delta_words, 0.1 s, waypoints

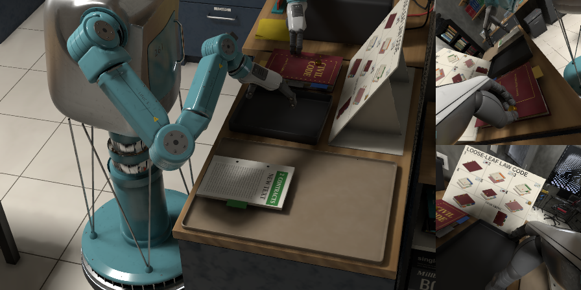R 82 1040 1469, 11 94 31, 94 0 -33, 96, tips 15 -12 123, 21 106 124, 4 106 125. L 175 1096 1807, 0 100 1, -9 -1 100, 10, tips 16 -35 124, 24 -59 125, 7 -61 125. Base. Camera 1143, -3 63 78, 100 5 0

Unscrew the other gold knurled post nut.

R right 0 tipaway 0 L right 0 tipaway 0 close 10t500495499i500502499m500503499 B501500500
